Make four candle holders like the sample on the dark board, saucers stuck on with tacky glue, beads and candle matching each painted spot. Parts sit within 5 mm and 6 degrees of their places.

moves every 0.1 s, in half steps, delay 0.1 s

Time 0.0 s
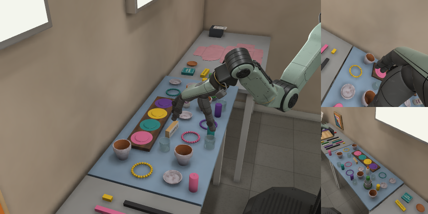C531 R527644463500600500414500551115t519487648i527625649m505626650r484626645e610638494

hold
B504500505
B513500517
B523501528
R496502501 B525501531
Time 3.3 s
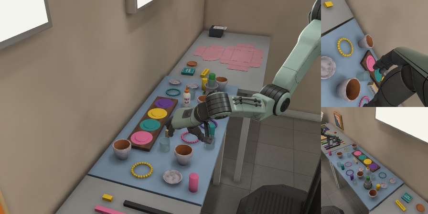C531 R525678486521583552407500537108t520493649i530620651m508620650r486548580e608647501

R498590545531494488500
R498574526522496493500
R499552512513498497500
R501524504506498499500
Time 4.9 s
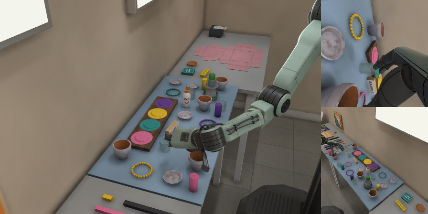C531 R527693492523570568405500532109t520492649i530620650m508620650r486548580e610649501

R559498466500484500500
R554506467500486498500
R540512476500490498500
R519510488
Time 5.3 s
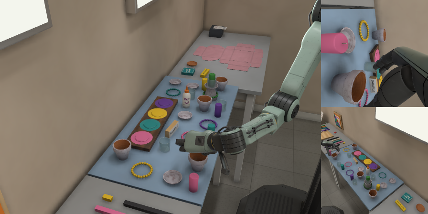C531 R538694485515570570402500522109t520492649i530620650m508620650r486548580e620656502

R505504497
hold
hold
R500520500
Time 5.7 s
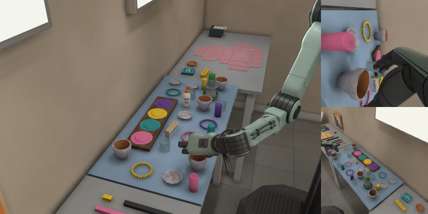C531 R539695485516570570402500521109t520492649i530620650m508620650r486548580e620656502

R500542500
R500548502
R500538502
R500522500
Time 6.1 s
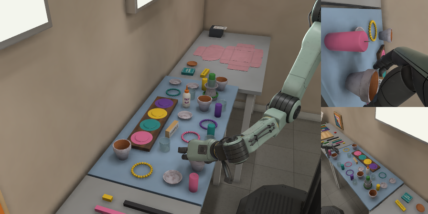C531 R538704485516569570402500522109t520492649i530620650m508620650r486548580e620656502

hold
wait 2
Rt500501500m500499500
Rt500504500i500497500m500495500
Rt500507500i500493500m500492500
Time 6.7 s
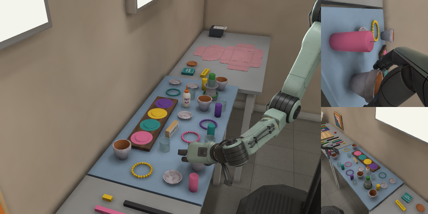C531 R539705485516570570402500522108t520493649i530620650m508620650r486548580e620656502

Rt500510500i500490500m500490500
Rt500510500i500491500m500489500
Rt500510500i500491500m500489500
Rt500509499i500491499m500494500
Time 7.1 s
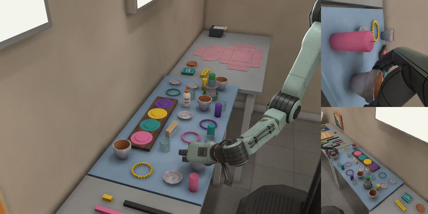C531 R539705485516570570402500522085t520504649i530609651m508608650r486548580e620656502

Rt500509500i501491500m500503500
Rt500509500i501491500
Rt499500500i500501500m500497500r500500499
Rt500505500i499498500m500492499r500501497
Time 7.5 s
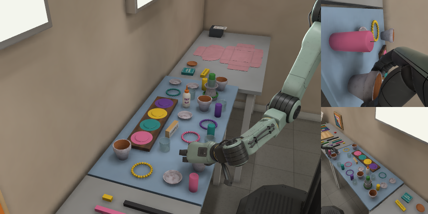C531 R539705485516570570402500522074t519511649i531601650m508608650r486548580e620656502

Rt501510500i499496500m500490499r500500496
R500494502t501511500m500493499
R497472503496498501500t501512499i499493499m500493499r500500497
R494448507489498502500r500500497
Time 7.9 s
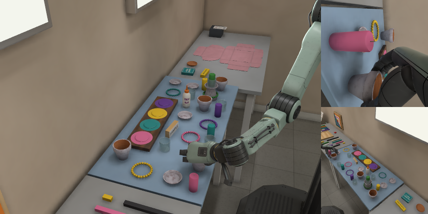C531 R538704485515570570402500521071t520512649i531602650m508603650r486548576e621657503

R483436523483498504500m500493499r500500497
R467432538476496505500r500501497
R454438551470494506500r500501497
R436452570462492506500
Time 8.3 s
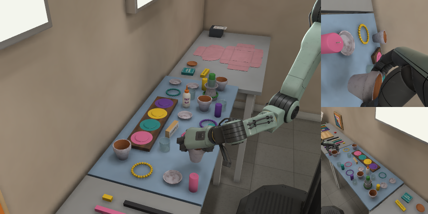C531 R531688492510583555402500517070t520511649i531601650m508602649r486549572e620661511

R427468582458492507500r500501497
R424480586455492509500
R424490584454492506500
R427496580454492506500r500501498
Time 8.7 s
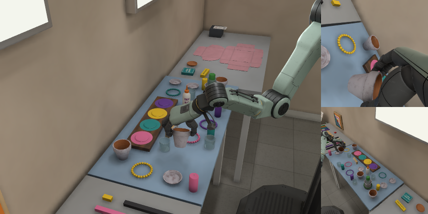C531 R516684507504596529401501512070t520511649i530601650m508602649r486550569e615663526

R427498580452490506500
R425502582452490504500
R425504582452492504500
R428508578456492503500
